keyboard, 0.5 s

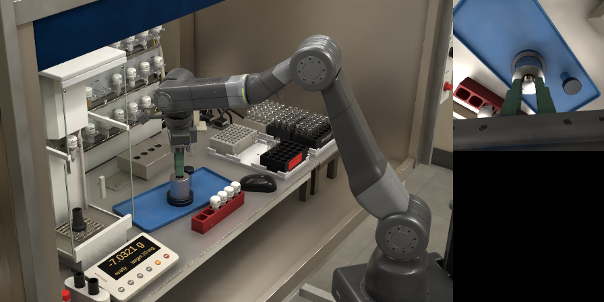R -109 916 1686, 0 100 0, -16 0 99, 18. Camera 1015, 1 46 89, 100 -1 0

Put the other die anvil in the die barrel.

> f9 z12
